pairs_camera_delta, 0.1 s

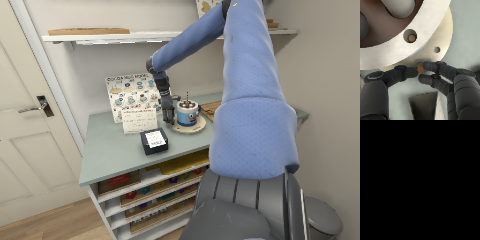R -52 3 968, 18 83 52, -15 55 -82, 3, tips 0 -15 159, 15 14 160, -15 7 158. Base. Head -60 32. Camera 561, 0 -85 -53

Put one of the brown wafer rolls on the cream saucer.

position x=-1 y=+3 z=+3 grip=-3 thumb thumb_x=+0 thumb_y=+3 thumb_z=-2 index index_x=+0 index_y=-7 index_z=-4 middle middle_x=+0 middle_y=+0 middle_z=+0 | base forward=+0 left=+0 turn_left=+0.0
